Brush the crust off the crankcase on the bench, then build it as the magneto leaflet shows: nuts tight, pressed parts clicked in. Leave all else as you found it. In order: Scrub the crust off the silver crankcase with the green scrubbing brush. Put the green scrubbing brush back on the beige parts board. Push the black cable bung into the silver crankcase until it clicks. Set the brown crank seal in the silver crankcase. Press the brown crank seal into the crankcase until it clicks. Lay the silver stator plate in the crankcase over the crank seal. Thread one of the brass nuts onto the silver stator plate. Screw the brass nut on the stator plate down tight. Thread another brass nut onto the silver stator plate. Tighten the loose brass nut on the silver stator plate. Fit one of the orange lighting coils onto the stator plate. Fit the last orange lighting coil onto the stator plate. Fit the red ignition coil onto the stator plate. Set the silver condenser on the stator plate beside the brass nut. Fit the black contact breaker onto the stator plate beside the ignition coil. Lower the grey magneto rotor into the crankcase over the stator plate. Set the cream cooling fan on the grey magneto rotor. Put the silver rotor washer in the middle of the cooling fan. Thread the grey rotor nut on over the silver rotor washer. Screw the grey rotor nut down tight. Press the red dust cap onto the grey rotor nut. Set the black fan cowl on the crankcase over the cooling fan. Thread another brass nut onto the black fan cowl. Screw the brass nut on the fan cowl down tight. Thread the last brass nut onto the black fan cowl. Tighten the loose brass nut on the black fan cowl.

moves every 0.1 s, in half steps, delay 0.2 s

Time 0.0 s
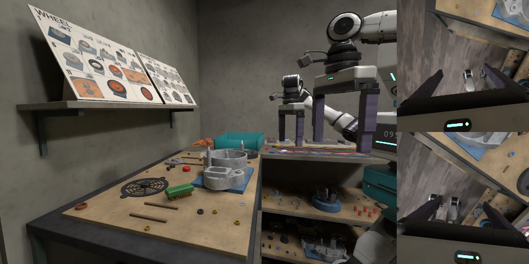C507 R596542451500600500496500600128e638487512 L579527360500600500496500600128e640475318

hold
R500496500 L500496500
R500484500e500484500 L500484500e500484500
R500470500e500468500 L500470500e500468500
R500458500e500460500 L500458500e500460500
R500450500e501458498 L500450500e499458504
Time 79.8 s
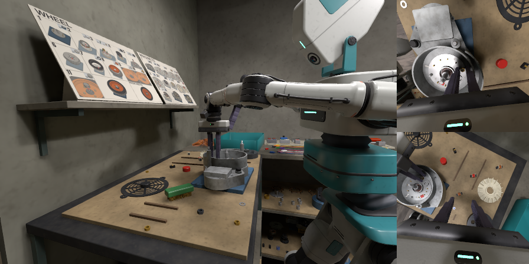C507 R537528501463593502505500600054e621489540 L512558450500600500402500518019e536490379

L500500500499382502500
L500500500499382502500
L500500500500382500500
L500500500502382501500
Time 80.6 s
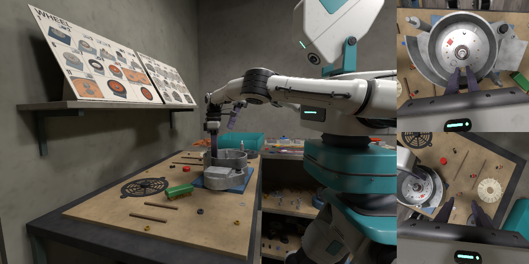C507 R537527501463593502505500600054e621489540 L512558450500600500516500401019e537486380

L500502500500386500500
L500504500500400500500
L500506500500420500481
L500504500500454500500
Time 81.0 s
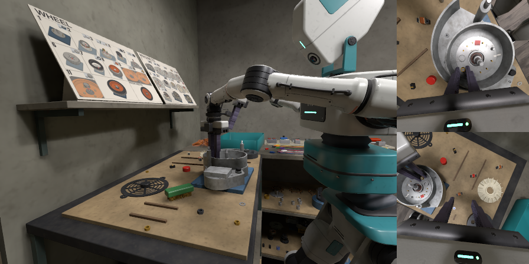C507 R537527501463593502505500600054e621489540 L512558450500600500578500437019e538485380

hold
hold
L499500502500500500500
hold
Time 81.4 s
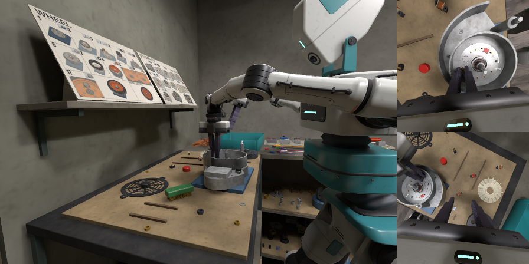C507 R537527501463593502505500600054e621489540 L512559450500600500589500454012e538485380

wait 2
L499500502500550500500
L499500502500600500500
L499500502501618498500
L500500500501618498500
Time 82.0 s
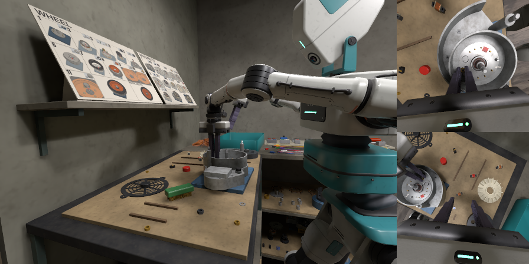C507 R537527501463593502505500600054e621489540 L512559450500600499567500425012e537486380

L500500500502618501500
L500500500502618501500
L500500500500618500500
L500500500500618500500
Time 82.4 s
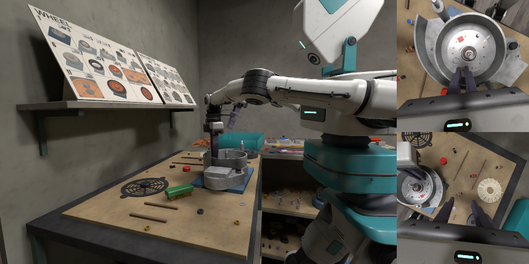C507 R537527501463593502505500600054e621489540 L512559450500600500483500402012e536488379

L501500498500618500500
L501500498500618500500
L499500497498618499500e501502503
L499500497498618499500
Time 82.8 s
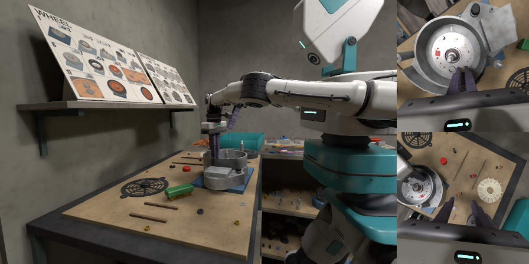C507 R537528501463593502505500600054e621489540 L512559451500600500412500452012e536490379

L499500497500616500500
L499500497500616500500
L499500497499618502500
L499500497499618502500
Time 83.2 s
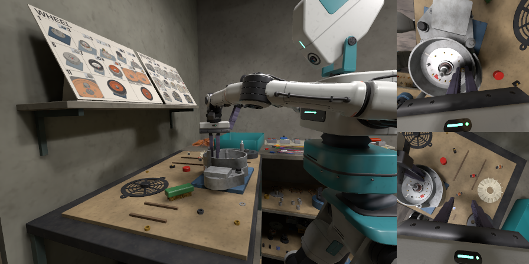C507 R537528501463593502505500600054e621489540 L512559451500600500408500539012e536491379

L496500499500618500500
L496500499500618500500
L496500499499618502500
L496500499499616502500
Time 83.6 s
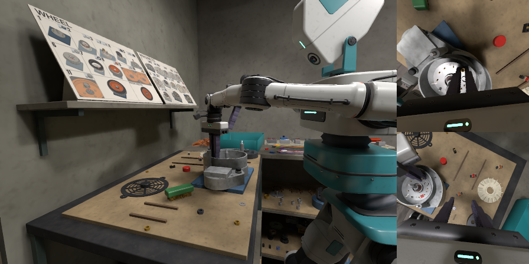C507 R537527501463593502505500600054e621489540 L512559451501600501463500593012e535492379

L496500499499616502500
L496500500499616502500
L496500500499602502500
L497500501501580503510
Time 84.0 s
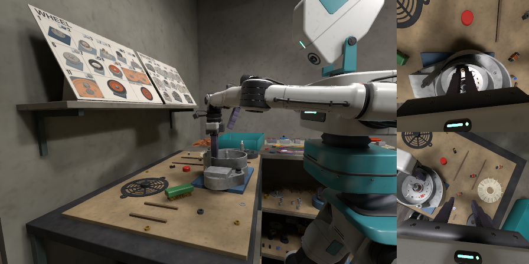C507 R537527501463593502505500600054e621489540 L512559450501600500558500581012e535494379

L497500501501546503507
hold
hold
L500500500500492500500
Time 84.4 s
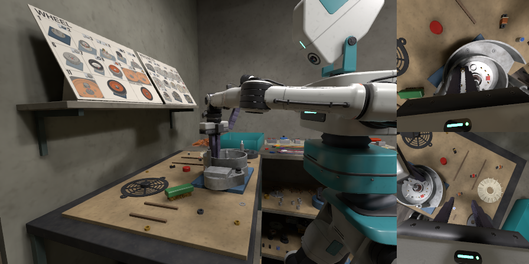C507 R537528501463593502505500600054e621489540 L512559450500600500584500554020e535494379

L500496500500450500500
L500494500500404500500
L502494501500386500500
L502496501501384498500
